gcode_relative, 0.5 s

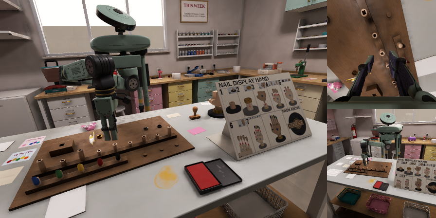R 725 -143 109, -4 0 -100, 95 -32 -3, 40. Base. Camera 1282 -126 378, -89 31 -34, 34 94 -6

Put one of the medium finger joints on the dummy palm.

G91 G1 X0.7 Y-2.2 Z-13.6
